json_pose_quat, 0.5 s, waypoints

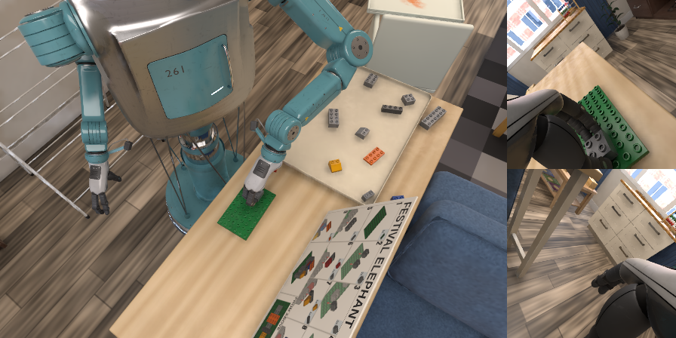R 90 -346 695, 0 0 -100, 77 -64 0, 96, tips 15 -12 123, 21 106 124, 4 106 125. L 371 31 806, -1 -2 -100, -48 87 -1, 30, tips 14 -23 125, 24 -68 126, 6 -68 125. Base. Camera 754 -171 1658, -46 24 -86, 50 87 -3
{"right": {"position": [0.090, -0.346, 0.695], "rotation": [0.001, -0.906, -0.423, 0.000], "gripper": 0.096, "thumb": [0.015, -0.012, 0.123], "index": [0.021, 0.106, 0.124], "middle": [0.004, 0.106, 0.125]}, "left": {"position": [0.371, 0.031, 0.806], "rotation": [0.009, 0.250, -0.968, 0.008], "gripper": 0.030, "thumb": [0.014, -0.023, 0.125], "index": [0.024, -0.068, 0.126], "middle": [0.006, -0.068, 0.125]}, "base": [0.000, 0.000, 0.000]}

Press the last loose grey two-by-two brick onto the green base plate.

{"right": {"position": [0.089, -0.346, 0.695]}, "left": {"position": [0.368, 0.037, 0.832], "gripper": 0.045, "thumb": [0.015, -0.016, 0.125], "index": [0.024, -0.077, 0.126], "middle": [0.006, -0.077, 0.125]}, "base": [0.000, 0.001, 0.001]}
